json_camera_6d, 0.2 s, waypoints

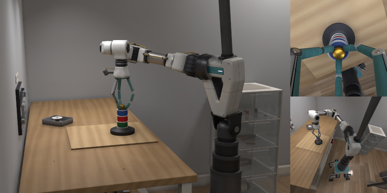R -115 51 1896, 0 98 18, 67 -14 73, 24, tips 0 -18 199, 16 9 199, -16 10 199. Base. Camera 538, -1 -98 -18
{"arm": {"position": [-0.115, 0.051, 1.896], "rotation": [-0.744, -0.119, 0.658, 0.668, -0.139, 0.731], "gripper": 0.024, "thumb": [0.000, -0.018, 0.199], "index": [0.016, 0.009, 0.199], "middle": [-0.016, 0.010, 0.199]}, "base": [0.000, 0.000, 0.000]}

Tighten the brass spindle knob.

{"arm": {"position": [-0.114, 0.050, 1.895], "rotation": [-0.260, -0.175, 0.950, 0.966, -0.053, 0.254], "gripper": 0.010, "thumb": [0.000, -0.006, 0.195], "index": [-0.002, 0.000, 0.193], "middle": [0.000, 0.000, 0.192]}, "base": [0.000, 0.000, 0.000]}
